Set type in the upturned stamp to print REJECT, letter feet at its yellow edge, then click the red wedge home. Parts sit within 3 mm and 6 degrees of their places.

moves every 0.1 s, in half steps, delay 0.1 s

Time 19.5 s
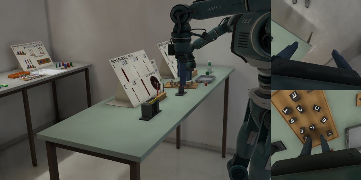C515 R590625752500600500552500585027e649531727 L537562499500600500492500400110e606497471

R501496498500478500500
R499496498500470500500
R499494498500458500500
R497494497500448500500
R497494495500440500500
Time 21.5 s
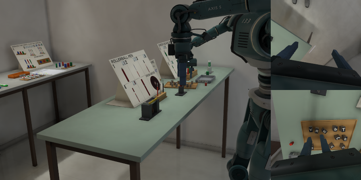C515 R587619746500600500401500511027e650530727 L537562499500600500492500400110e606497471

R498500493500434500500
R496500493500434500500
R496502493500434500500
R497506495500434500500
R497508497500438500500
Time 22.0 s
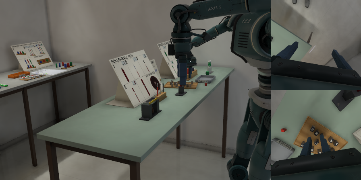C515 R586619744500600499415500448027e650529727 L537562499500600500492500400110e606497471

R498508499502442501500
R498506499502452501500
R501506498500462500500
R500508500500476500500
R500512500500486500500
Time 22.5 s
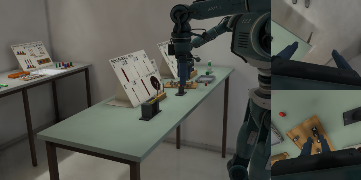C515 R585621744500600500445500416027e649530727 L537562499500600500492500400110e606497471

R500512500
R500510500
R500506500
hold
hold
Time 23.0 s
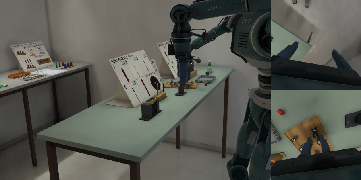C515 R585624744500600500449500414027e648531727 L537562499500600500492500400110e606497471

hold
R502510499
R502522499
R502528499
R500528500
R500522500
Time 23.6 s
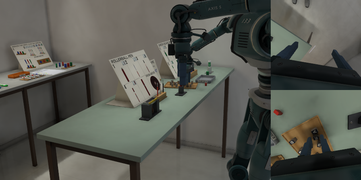C515 R586628743500600500449500414027e647532728 L537562499500600500492500400110e606497471

R500516500
R500508500
hold
hold
R498500499500500500473
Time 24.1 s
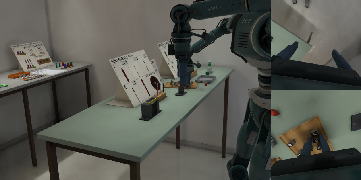C515 R586631743500600500449500414027e645533728 L537562499500600500492500400110e606497471

hold
R500500500
hold
R500498500
R500490500
R500482500
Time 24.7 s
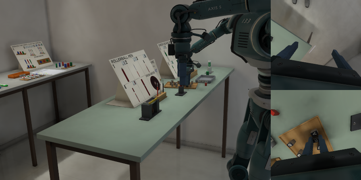C515 R586631743500600500449500414019e645533728 L537562499500600500492500400110e606497471

R500472500
R500464500
R502468501
R500478500
R500488500
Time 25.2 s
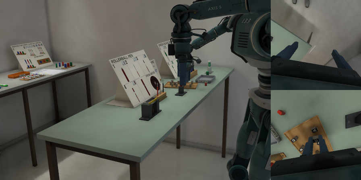C515 R586624743500600500449500414019e648530727 L537562499500600500492500400110e606497471

hold
hold
hold
R495494496
R488486490500502500500
R473478478500510500500
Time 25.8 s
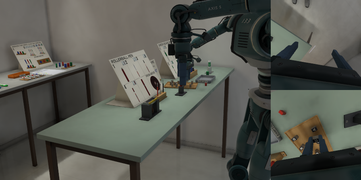C515 R585621743500600500448500414019e649530727 L537562499500600500492500400110e606497471

R458472465500518500500
R440462449500526500500
R426454439500532500500
R417448426500538500500
R415448419500540500500
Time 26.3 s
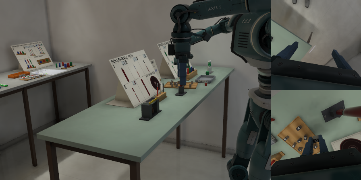C515 R571612731500600500431500427019e643532728 L537562499500600500492500400110e606497471

R417452412500542500500
R421458405498542499500
R428466396498542499500e417510485
R434472390500542500500e419512479
R441478385500542500500e418516472
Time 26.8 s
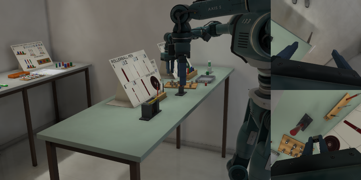C515 R550601706500600500409500458019e624537725 L537562499500600500492500400110e606497471

R447486381498542499500e420512469
R449488379499542502500e415512461
R454488379500542500500
R454490377500542500500
R454492377500542500500
